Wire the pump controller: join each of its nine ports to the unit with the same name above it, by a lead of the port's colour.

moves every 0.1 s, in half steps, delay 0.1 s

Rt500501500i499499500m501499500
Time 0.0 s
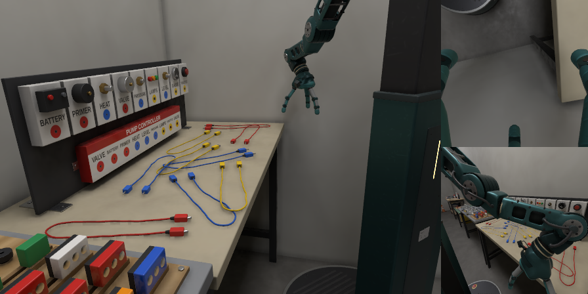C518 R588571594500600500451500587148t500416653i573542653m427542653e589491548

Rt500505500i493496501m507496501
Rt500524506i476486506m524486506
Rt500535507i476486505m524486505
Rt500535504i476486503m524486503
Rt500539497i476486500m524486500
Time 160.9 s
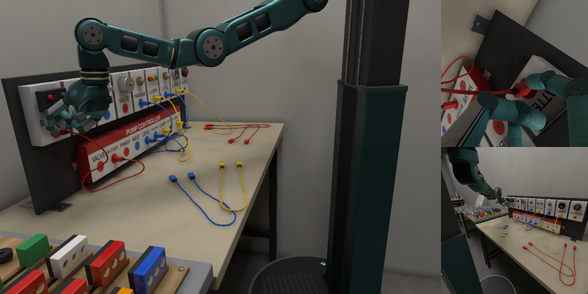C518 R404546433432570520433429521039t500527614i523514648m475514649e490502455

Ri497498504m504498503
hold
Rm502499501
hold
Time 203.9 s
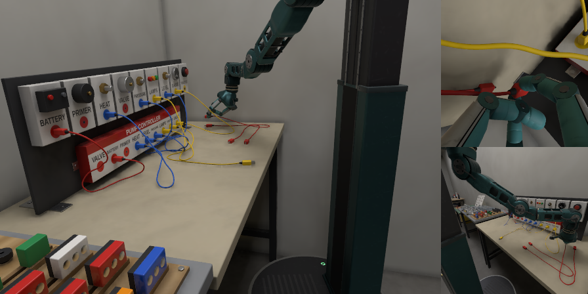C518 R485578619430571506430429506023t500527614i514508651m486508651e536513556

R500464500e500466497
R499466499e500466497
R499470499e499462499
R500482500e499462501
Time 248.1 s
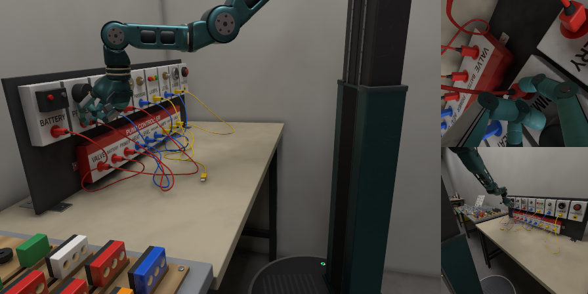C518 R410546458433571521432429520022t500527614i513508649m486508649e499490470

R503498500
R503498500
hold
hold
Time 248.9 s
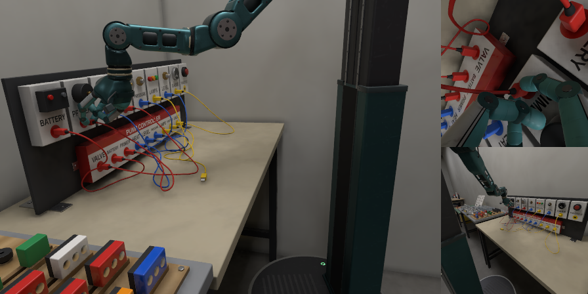C518 R410546457432570521433429521029t500527614i517510648m481511649e500492470

Ri505503502m497502502
Ri500500504m501499504
Ri497498504m504498504
Ri497498503
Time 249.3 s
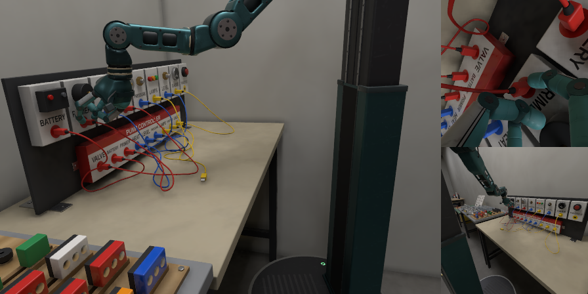C518 R411546457432570521433429521038t500527614i523514651m477513651e500492470

Rm502499501
hold
hold
R514498494
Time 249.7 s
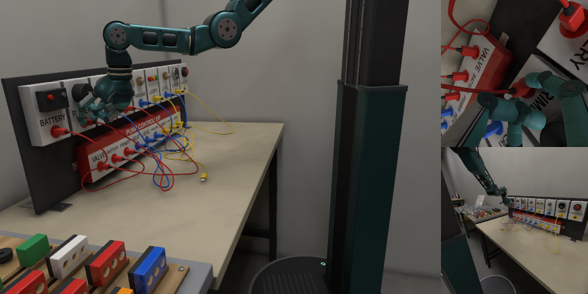C518 R411546457432570521433429521034t500527614i521512653m479512652e500492470

R531494491
R557490483
R579488481500496500500
R597492487500480500500
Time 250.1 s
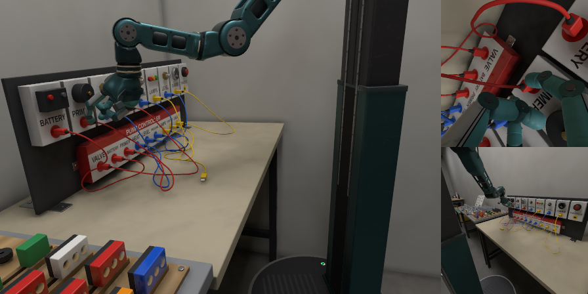C518 R422544454432571520432429520034t500527614i521512653m479512652e510500471

R605498500500464500500
R595506515500450500500
R579512527500442500500
R569516532500436500500
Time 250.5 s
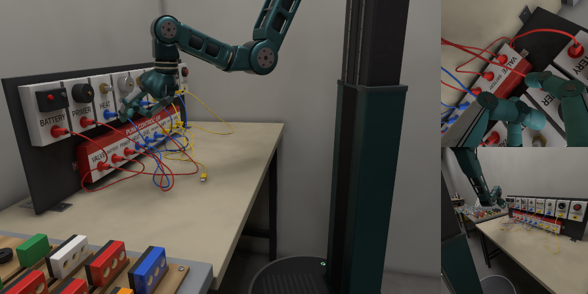C518 R442545456429570496430429496034t500527614i521512653m479512652e529513479

R563518532500436500500
R560518532500436500500
R560516529500438500500
R560516529501438501500
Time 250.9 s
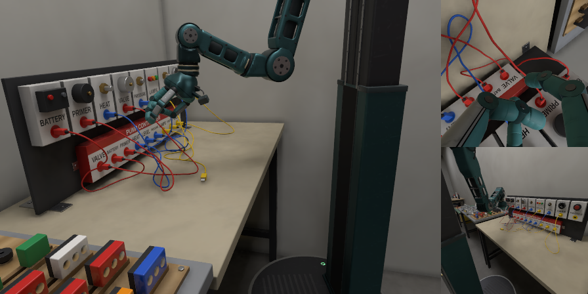C518 R455548462439570464439429465034t500527614i521512653m479512652e541517487

R559516528501436501500
R557516529501436499500
R556516528501436499500
R555518527501436499500
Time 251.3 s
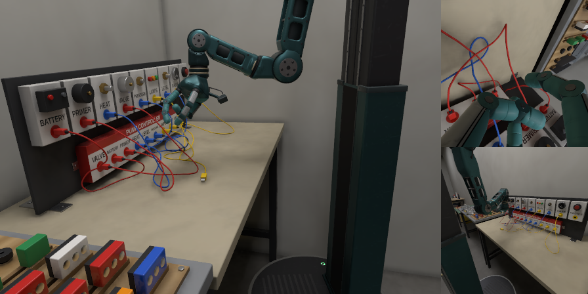C518 R469552467461570440461429441034t500527614i521512653m479512652e547518491

R554516524500438500500
R547514520500446500500
R540512516500454500500
R527508512500466500500
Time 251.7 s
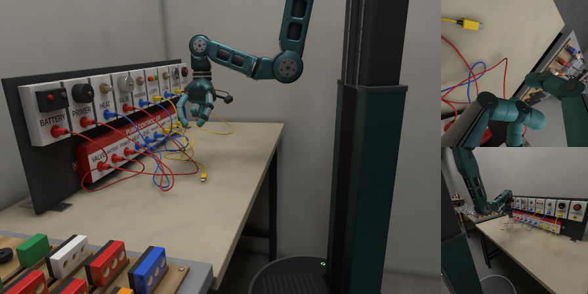C518 R480555471488570430487429431034t500527614i521512653m479512652e548519492

R517504508500478500500
R510502504
hold
R500500500503500500500
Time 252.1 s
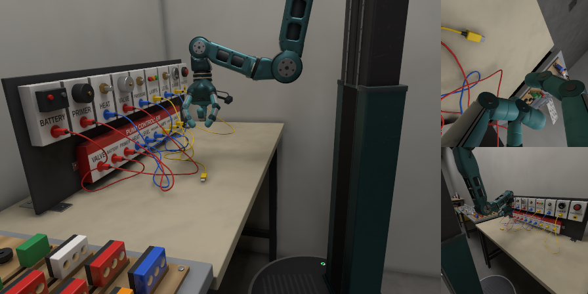C518 R482555473495570429494429430034t500527614i521512653m479512652e548519493

hold
R499500499500500500500
hold
R500508500e500508500
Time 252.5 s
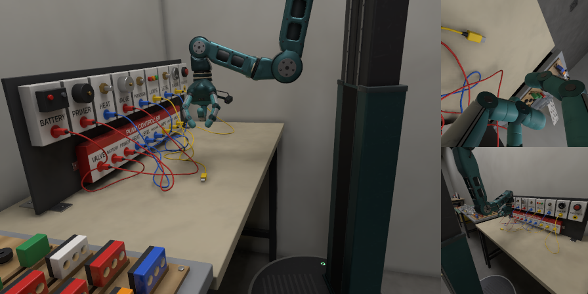C518 R482556472495571429494429430034t500527614i521512653m479512652e548519493

R500522500e500522500
R500538500e500536500
R500548500e503542500
R500550500e503542500
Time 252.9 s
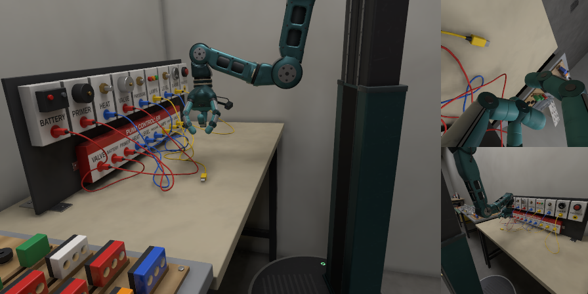C518 R482563472495571429494429430034t500527614i521512653m479512652e548525493

R500544500e501542499
R500542500e500542500
R500540500e500542500
R500540500e500542500
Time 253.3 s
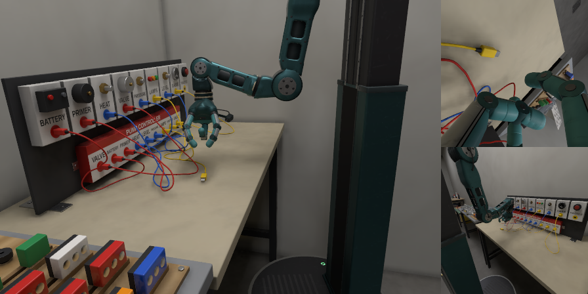C518 R482573472495571429494429430034t500527614i521512653m479512652e548534492

R500542500e500542500
R500542500e500542500
R500536500e500542500
R500524500e497538500
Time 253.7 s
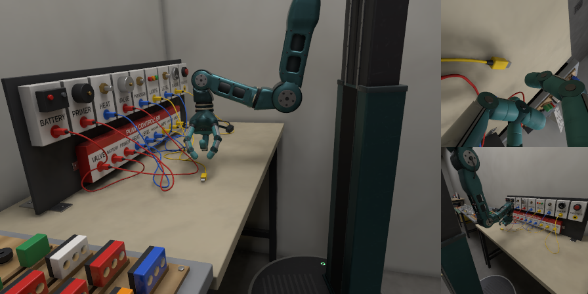C518 R482581472495571429494429430034t500527614i521512653m479512652e548543492

hold
hold
R500500500
hold
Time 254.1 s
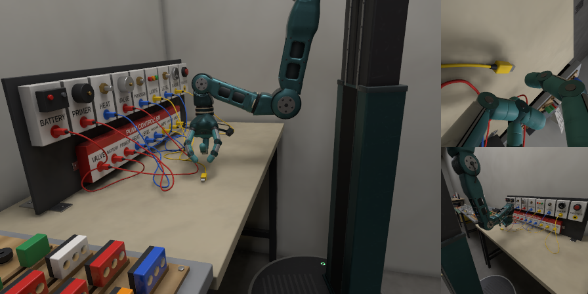C518 R482582472495571429494429430034t500527614i521512653m479512652e548546493

hold
R500508500
R500518500
R501530501
R503540500
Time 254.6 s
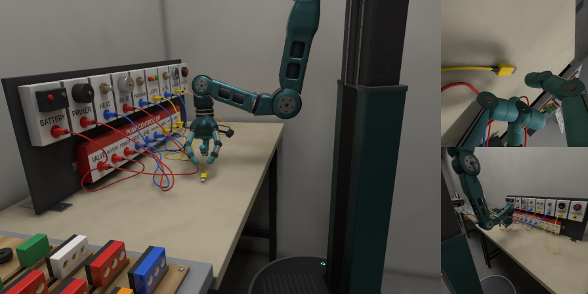C518 R482585472495571429494429430034t500527614i521512653m479512652e548546492

R503542500
R500536500
R500526500501498501500
R500516500
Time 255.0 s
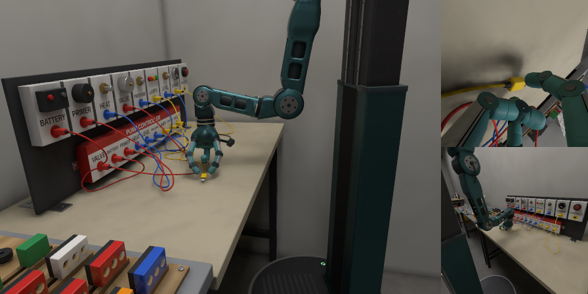C518 R482593473495570429495429430034t500527614i521512653m479512652e550546492

R500508500500500500500
hold
hold
Ri491495500m508495500
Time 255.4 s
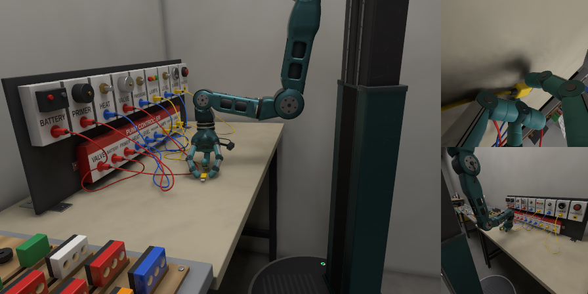C518 R483594472495571429495429430034t500527614i521512653m479512652e550546492

Ri482490492m518490492
Ri481489491m518489491
Ri480489488m519489488
Ri481489487m519489487
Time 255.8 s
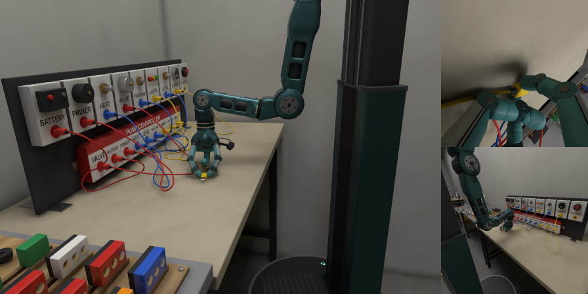C518 R482594472495571429495429430023t500527614i514508652m486508651e550546492

hold
Ri481489488
hold
hold
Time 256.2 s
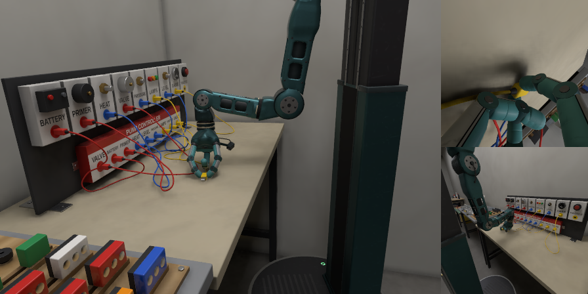C518 R482594472495571429495429430023t500527614i514508651m487508651e550546492

R501486501
R506472505500502500500
R515458522500508500500
R524452542500516500500
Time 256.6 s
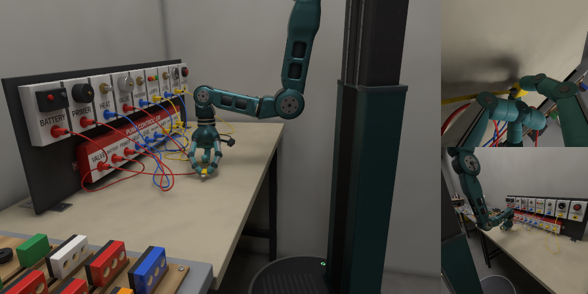C518 R484589475493571430493429430023t500527614i514508651m487508651e551546492

R535462568499530501500
R545478589499542501500
R550488599500546503500
R550494602501548501500
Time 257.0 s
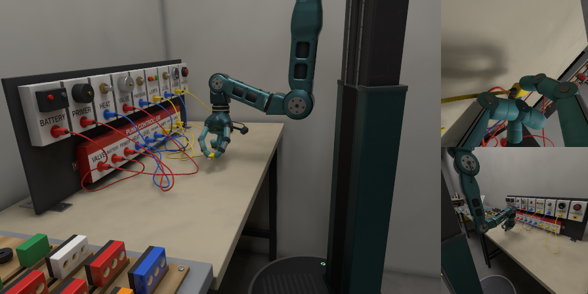C518 R492583492473570434476429434023t500527614i514508651m487508651e561546491

R548498600501548501500
R547498602501546501500
R543496603501546501500
R541496605501544501500
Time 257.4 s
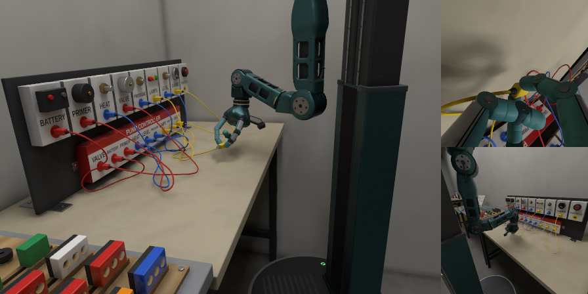C518 R501582514451569447456428447023t500527614i514508651m487508651e563546487

R539496605503542503500
R537496606504540501500
R534494606504540501500
R533492608503538500500
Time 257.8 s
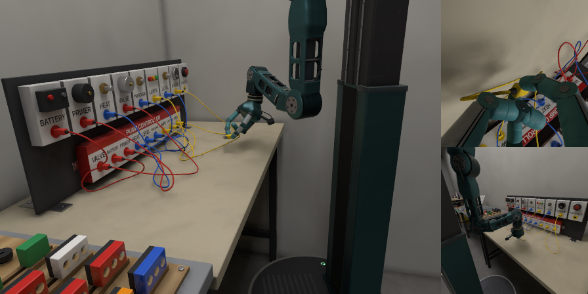C518 R509581537436569466443428461023t500527614i514508651m487508651e560546491

R530492608501536499500
R529490607501534499500
R526488607500534500500
R523486607500534500500
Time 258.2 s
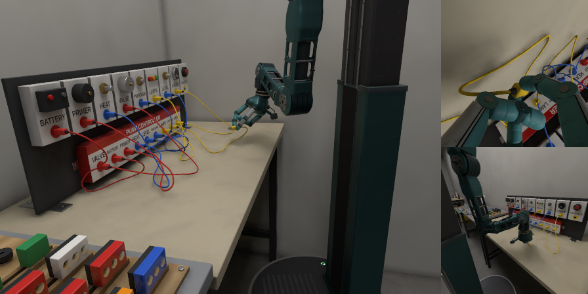C518 R515579561430569483435428477023t500527614i514508651m487508651e557545504

R517482607500534500500
R512476607501534499500
R503466605503532500500
R493458601503532503500
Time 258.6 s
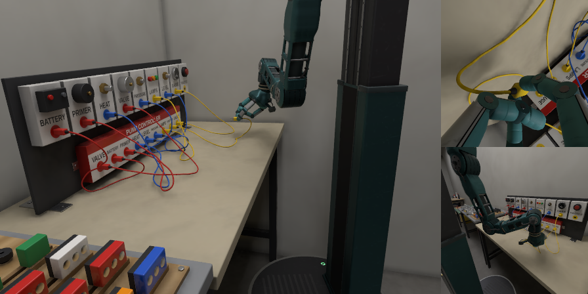C518 R518573584427569501431428493023t500527614i514508651m487508651e556541520

R482450593504530504500
R469442583509528505500
R454434572510524507500
R445430564510520507500
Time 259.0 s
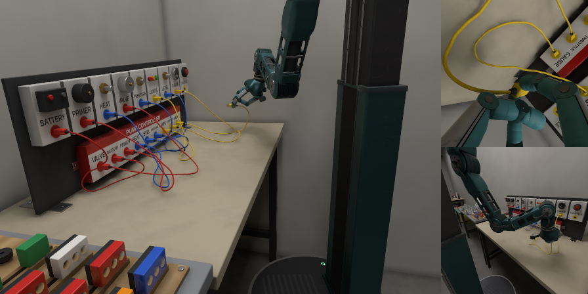C518 R511561603427565519434425503023t500527614i514508651m487508651e553535532

R435432557507518507500
R428436553503516506500
R417450548497512503500
R406466541492508500500
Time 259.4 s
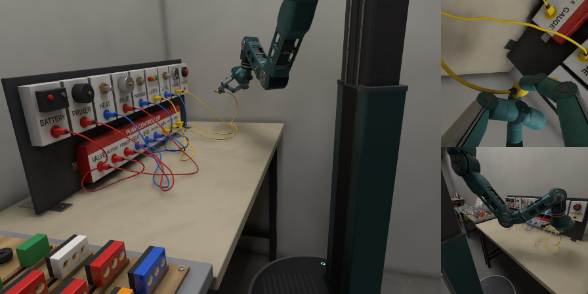C518 R496548615427562529437423509023t500527614i514508651m487508651e544527543

R402484531484504493500
R405494526480502489500
R419498519484500491500
R438498516490500493500
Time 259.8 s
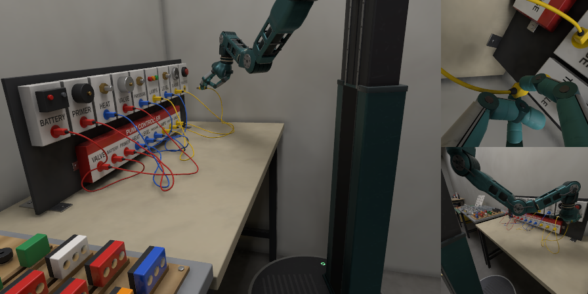C518 R476546621431569522433428519023t500527614i514508651m487508651e531511554

R456500511
R472498507
R489500503
R496500502
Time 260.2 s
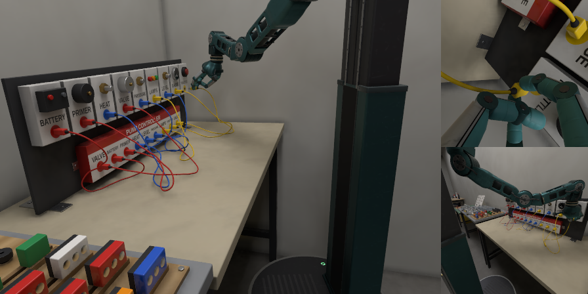C518 R469546622433571521432429521023t500527614i514508651m487508651e526504556

hold
hold
R497498500
R493498502
R486500503
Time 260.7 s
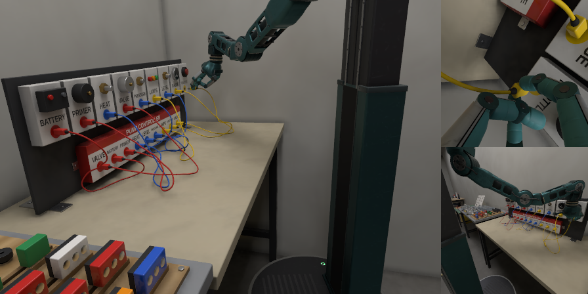C518 R469546623432571521432429521023t500527614i514508651m487508651e526504557

R483502503
R482500505
R485498505
R489498503
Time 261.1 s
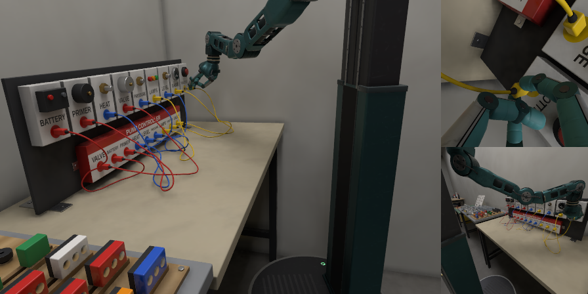C518 R465546624432571521432429521023t500527614i514508651m487508651e523500558

R492498503
hold
hold
R483502506
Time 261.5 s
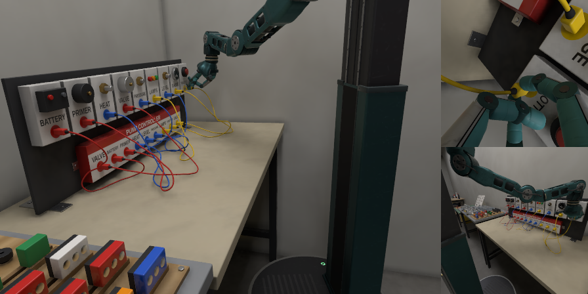C518 R464546624433571521432429521023t500527614i514508651m487508650e523499558

R471504511
R466502512
R465500511
R471500508
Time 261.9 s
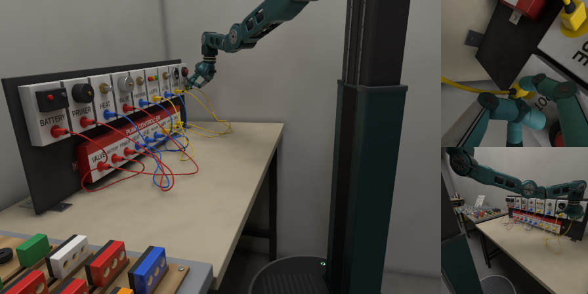C518 R462546625433571520432430521022t500527614i514508650m487507649e520489561

hold
hold
R482500505
R492500500
